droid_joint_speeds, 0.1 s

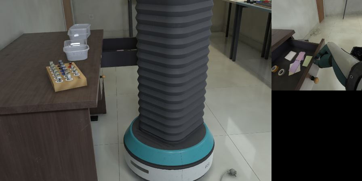R joints -63 8 62 86 53 64, -294 -437 713, 62 -40 -68, -57 -82 -3, 0, tips 14 39 125, 17 50 125, 6 44 74, -10 41 66, -21 39 59. Torso joints 422. Base. Camera 1106 797 1141, -65 -63 -42, -68 73 -3

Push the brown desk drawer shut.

[0.20, 0.06, -0.10, 1.00, -0.53, -0.19, 1.00, 0.000, 0.000, 0.000, 0.000, 0.000, 0.000, 0.000, 0.000, 0.000, 0.000, 0.000, 0.000, 0.000, 0.000, 0.000, 0.000, 0.000, 0.000, 0.00]
